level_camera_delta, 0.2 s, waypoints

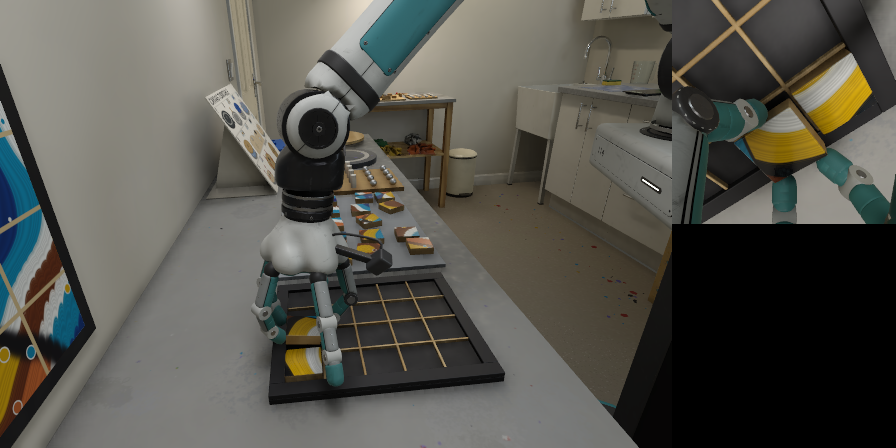R -57 323 408, -11 99 -8, -99 -12 -9, 47, tips 0 -31 147, 106 -34 135, 18 26 147, -18 26 147, -104 -34 137. Camera 364, -2 41 91, 100 4 0

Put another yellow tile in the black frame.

R499507501500500501485t500503499i500500500m499497499r501497499l496499496
